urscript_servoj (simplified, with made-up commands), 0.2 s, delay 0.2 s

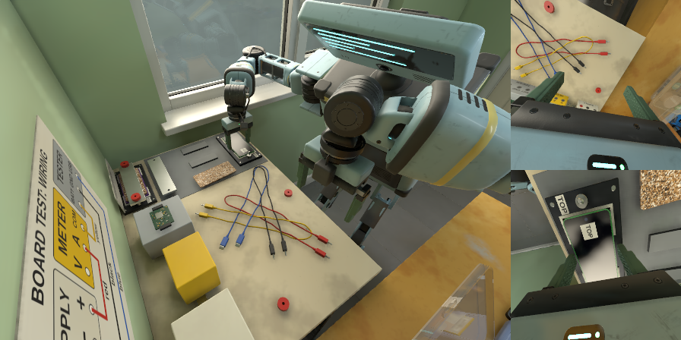R joints 101 95 -74 137 -91 88 -39, 321 -407 34, -1 -1 -100, 99 -15 0, 75. L joints 147 23 -92 96 -64 96 -107, 469 74 233, 0 0 -100, 0 100 0, 110. Torso joints 362. Base. Camera 781 206 606, -48 -54 -69, -74 67 0
right: servoj([1.7667, 1.6626, -1.2852, 2.3873, -1.5902, 1.5307, -0.6873])
right: rq_move(80)
left: servoj([2.5725, 0.4085, -1.6015, 1.6668, -1.1222, 1.6832, -1.8631])
left: rq_move(0)
set_torso([0.362])
set_base([0.000, 0.000, 0.0000])

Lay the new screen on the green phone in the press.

right: servoj([1.7726, 1.6632, -1.2753, 2.3876, -1.5795, 1.5416, -0.6880])
